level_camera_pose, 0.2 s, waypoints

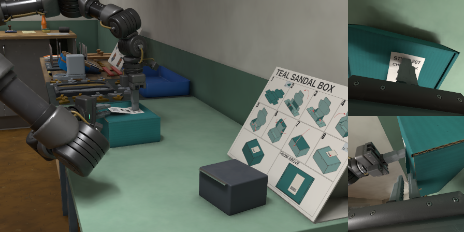R -218 359 1335, 52 6 85, -6 100 -3, 12. L -128 366 1401, 3 100 1, 40 0 -92, 0. Base. Camera 463, 0 27 96, 100 -1 0
R446590584552506585494600497012 L468592600503600501540500408000 B500500500

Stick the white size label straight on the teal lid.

R445587573553506585493600497012 L467590600
